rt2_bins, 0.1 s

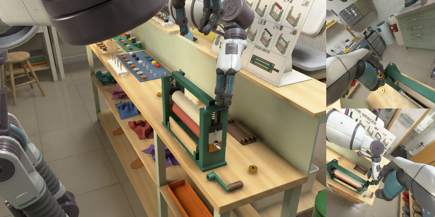R 461 -262 464, -7 0 -100, 100 1 -7, 34, tips 21 31 154, 33 85 155, 9 85 154. L 566 -251 238, -3 -1 -100, 54 84 -2, 16, tips 22 -40 152, 34 -77 154, 9 -76 153. Base. Camera 77 -1002 672, 32 82 -47, 92 -38 -4

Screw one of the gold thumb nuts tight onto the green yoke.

0 128 128 128 128 128 128 182 128 128 128 128 128 128 128 128 128 128 128 129 128 128 128 225 126 151 137 130 116 132 129 118 132 128 128 128
